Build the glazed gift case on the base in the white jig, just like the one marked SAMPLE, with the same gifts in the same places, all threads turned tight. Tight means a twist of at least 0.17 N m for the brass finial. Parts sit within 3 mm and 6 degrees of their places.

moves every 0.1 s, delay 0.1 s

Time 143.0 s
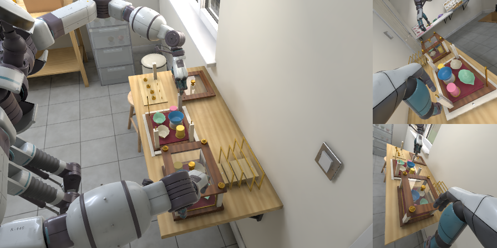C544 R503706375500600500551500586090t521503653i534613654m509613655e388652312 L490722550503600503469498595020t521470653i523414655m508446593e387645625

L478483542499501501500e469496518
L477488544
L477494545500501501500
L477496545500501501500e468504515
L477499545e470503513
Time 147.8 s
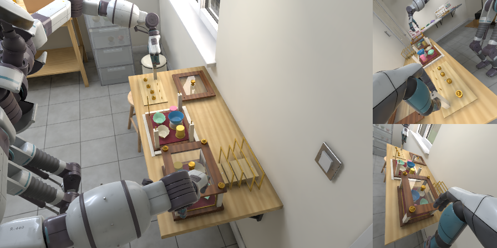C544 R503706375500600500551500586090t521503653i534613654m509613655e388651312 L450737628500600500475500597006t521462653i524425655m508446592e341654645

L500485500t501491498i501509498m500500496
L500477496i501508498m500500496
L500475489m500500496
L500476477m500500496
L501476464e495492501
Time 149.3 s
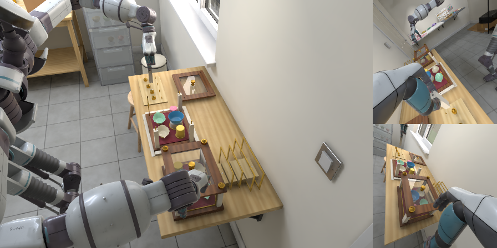C544 R503706375500600500551500586090t521503653i534613654m509613655e388651312 L450706574500600501475499597006t521461653i524425655m509444579e344643644

L500484450e520489494
L500483450e520489494
L499488451499500500500e522491493
L500488452e524489491
L500494460
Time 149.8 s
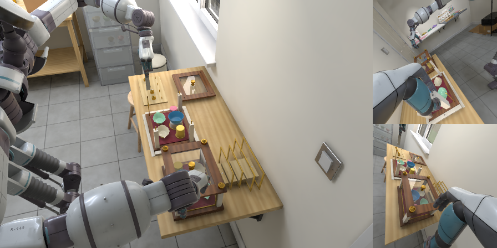C544 R503706375500600500551500586090t521503653i534613654m509613655e388652312 L450698547500600501474499597006t521461653i524425655m509444579e355638640

L500504474
L500509488
L500505497
L500501500
hold
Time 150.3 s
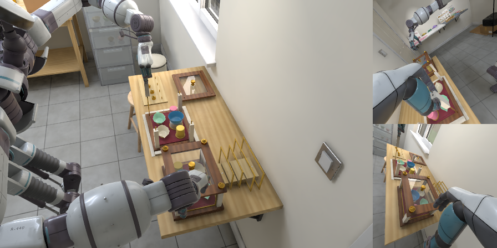C544 R503706376500600500551500586090t521503653i534613654m509613655e388651312 L450700537500600500474500597006t521461653i524425655m509444579e363636637

hold
hold
L500500500
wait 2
L500500500500499500500
L500500500500498500500
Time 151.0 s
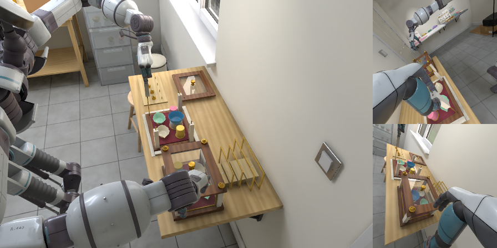C544 R503706375500600500551500586090t521503653i534613654m509613655e388651312 L449700537500600500474500597006t521461653i524425655m509444579e363636637

L499500500500497500500
L499500500500497500500
L499500500500497500500t503492498
L500501500
L500502500500499500500
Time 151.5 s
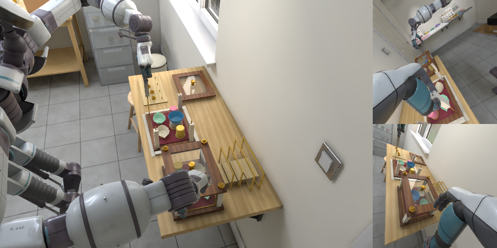C544 R503706375500600500551500586090t521503653i534613654m509613655e388651312 L449700537500600500470500595006t521461653i524425655m509444579e361636638

L500504500
L500504500
L500504500
hold
hold
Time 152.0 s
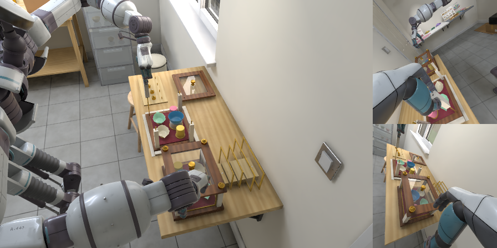C544 R503706375500600500551500586090t521503653i534613654m509613655e388651312 L449701537500600500469500595006t522461653i524425655m509444579e361637638

hold
L498502501500500499500
L496504501500500497500
L496505501
L498504501499500499500
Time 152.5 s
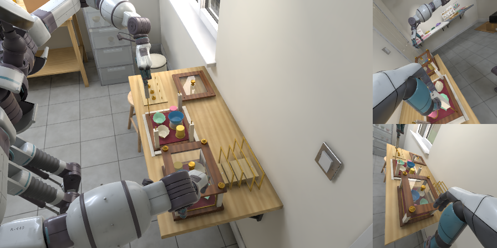C544 R503706375500600500551500586090t521503653i534613654m509613655e388651312 L448703537503600500469501595006t522461653i524425655m509444579e360637639

L501503500499500501500t500491498
L505502498501500503500e510496496
L508501496503500505500e518490492
L507501495504500505500
L501502499501500501500
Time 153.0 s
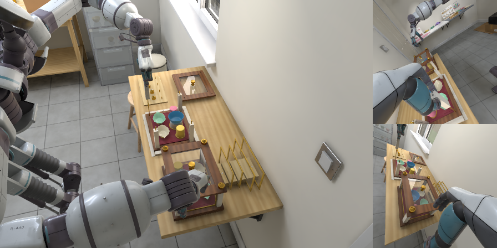C544 R503706376500600500551500586090t521503653i534613654m509613655e388651312 L450704537498600502469498595006t521461653i524425655m509444579e363637637

L496503504498500497500
L495501504497500496500
hold
hold
L501501499
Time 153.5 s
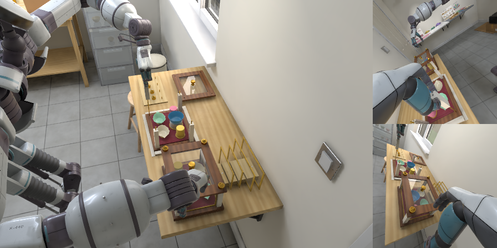C544 R502706376500600500551500586090t521503653i534613654m509613655e388651312 L449705537501600500469500595006t521461653i524425655m509444579e361637638

hold
hold
hold
hold
hold
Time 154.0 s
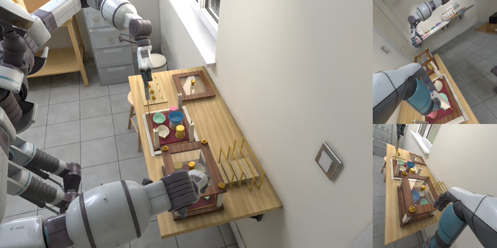C544 R502706376500600500551500586090t521503653i534613654m509613655e388651312 L449705537501600500469500595006t521461653i524425655m509444579e361638638

L500510500
L500520500
L500525500
L500525500e504507499
L500527500e504507499
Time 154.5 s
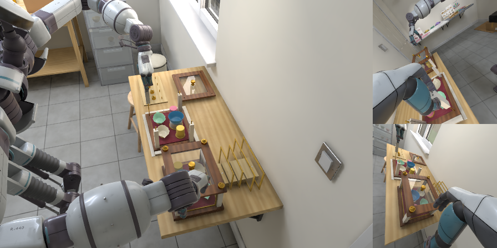C544 R503706375500600500551500586090t521503653i534613654m509613655e388651312 L449713537501600500469500595006t521461653i524425655m509444579e362641638

L500526500e504509499
L500527501500501500500e504510499
L499527501
L500523501
L499520500
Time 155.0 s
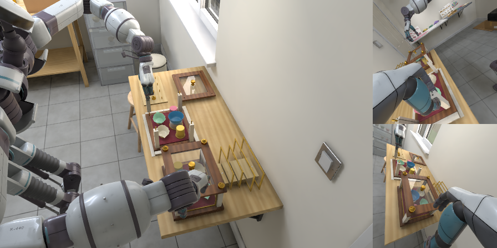C544 R503706375500600500551500586090t521503653i534613654m509613655e388651312 L449727537500600500470500595005t521460653i524425655m509444579e365645637

L499512500
hold
Lt503493498
hold
hold
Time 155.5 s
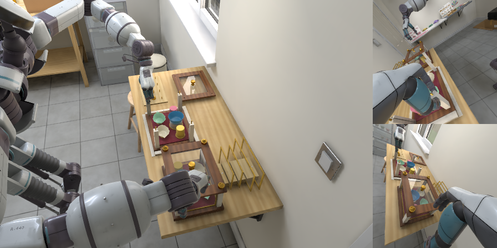C544 R503706375500600500551500586090t521503653i534613654m509613655e388651312 L449732537500600500470500595005t521460653i524424655m509444579e365648637

hold
hold
L500502501500499501500
L500505501501499502500
L499507501
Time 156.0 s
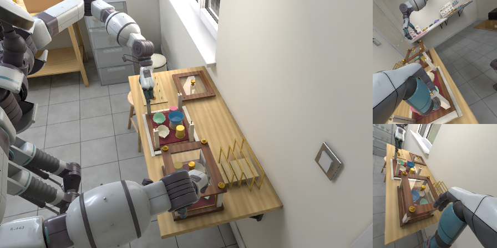C544 R503706375500600500551500586090t521503653i534613654m509613655e388651312 L450732537500600500469500595005t522460653i524424655m509444579e365648637

L499508500
hold
hold
hold
L499501501
Lt501495499i501507498
